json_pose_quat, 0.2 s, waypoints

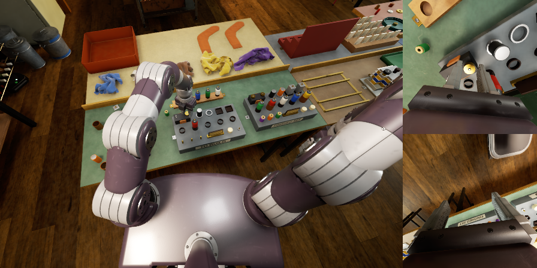R 263 -455 238, 1 -1 -100, 0 100 -1, 94. L 532 76 111, 0 1 -100, -44 -90 0, 34. Base. Head 0 62. Camera 7 -2 861, 47 0 -88, 0 -100 0
{"right": {"position": [0.263, -0.455, 0.238], "rotation": [0.003, 0.002, 1.000, -0.005], "gripper": 0.094}, "left": {"position": [0.532, 0.076, 0.111], "rotation": [0.003, -0.974, 0.228, 0.000], "gripper": 0.034}, "base": [0.000, 0.000, 0.000], "head": [0.000, 1.084]}

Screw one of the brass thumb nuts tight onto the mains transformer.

{"right": {"rotation": [0.004, 0.002, 1.000, -0.005]}, "left": {"rotation": [0.003, -0.974, 0.227, 0.001], "gripper": 0.001}, "head": [-0.002, 1.084]}
